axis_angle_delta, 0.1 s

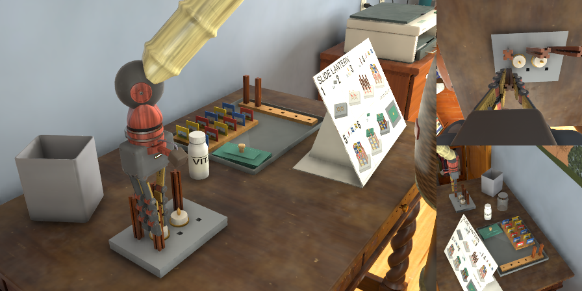R 693 368 93, -1 0 -100, -38 -93 1, 15. Base. Camera 350 1041 629, 27 -85 -45, -96 -28 -3

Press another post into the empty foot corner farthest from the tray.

position: 0.0 0.0 0.0; rotation: 0.97 0.11 -0.19 0.1; gripper: 3.2
base: 0.0 0.0 0.0
